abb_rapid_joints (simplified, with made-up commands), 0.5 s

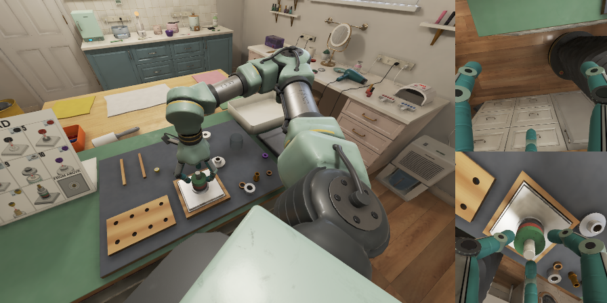R joints 105 60 -106 133 -117 99 -34, 360 -265 113, 0 0 -100, -25 -97 0, 54, tips 0 -35 146, 30 17 147, -31 17 146. L joints -16 127 23 119 -84 91 -79, 367 355 261, 0 0 -100, 0 -100 0, 142, tips 0 82 147, 71 -41 147, -71 -41 147. Torso joints 394. Base. Head -51 45. Camera 76 -63 552, 44 -55 -71, -77 -63 0
T_ROB_R: MoveAbsJ [105.2,59.9,-106.3,133.5,-117.3,99.2,-33.6], v10, fine, tool0;
T_ROB_R: g_MoveTo 53.7;
T_ROB_R: Set_thumb [0.0,-34.7,146.4];
T_ROB_R: Set_index [30.2,17.2,146.6];
T_ROB_R: Set_middle [-30.6,17.2,146.4];
T_ROB_L: MoveAbsJ [-16.2,126.8,23.0,118.9,-84.1,90.6,-79.3], v10, fine, tool0;
T_ROB_L: g_MoveTo 142.1;
T_ROB_L: Set_thumb [0.0,82.0,146.6];
T_ROB_L: Set_index [71.1,-41.0,146.5];
T_ROB_L: Set_middle [-71.1,-41.0,146.5];
Set_torso [394.3];
Set_base [0.0,0.0,0.0];
Set_head [-50.8,45.0];

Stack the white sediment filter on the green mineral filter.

T_ROB_R: MoveAbsJ [108.4,63.4,-111.9,114.4,-114.6,98.4,-55.0], v200, fine, tool0;
T_ROB_R: g_MoveTo 59.3;
T_ROB_R: Set_thumb [0.0,-37.7,146.4];
T_ROB_R: Set_index [32.4,18.8,146.5];
T_ROB_R: Set_middle [-32.9,18.9,146.4];
T_ROB_L: MoveAbsJ [-16.2,126.8,23.0,118.7,-84.0,90.7,-79.5], v10, fine, tool0;
Set_torso [393.5];
